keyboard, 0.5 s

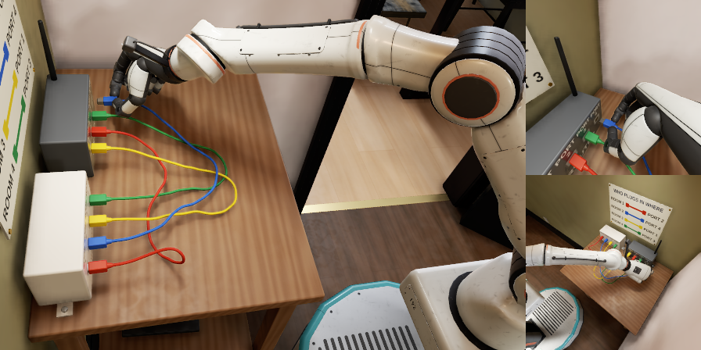R -203 669 711, -49 85 -18, -31 2 95, 2, tips 24 49 154, 26 81 157, 9 64 89, -15 61 79, -31 60 72. Base. Camera 717, 12 76 64, 99 -16 0

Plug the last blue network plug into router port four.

> a5 r1 k1 q1 j1 x2
